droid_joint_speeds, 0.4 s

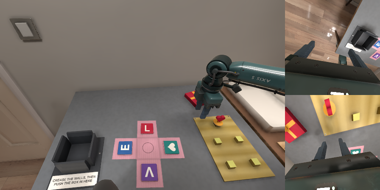R joints 82 69 -89 106 -94 85 -44, 428 -349 888, 0 0 -100, -99 17 0, 40. L joints 101 74 -84 108 -82 105 -145, 400 371 1035, -1 0 -100, 0 -100 0, 110. Torso joints 368. Base. Camera 112 -20 1305, 74 -18 -65, -24 -97 0

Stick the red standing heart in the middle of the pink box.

[0.01, 0.44, 0.01, -0.12, 0.06, 0.01, -0.62, 0.64, 0.01, -0.01, 0.00, -0.01, 0.01, 0.01, 0.00, 0.00, -0.005, 0.000, 0.000, 0.000]
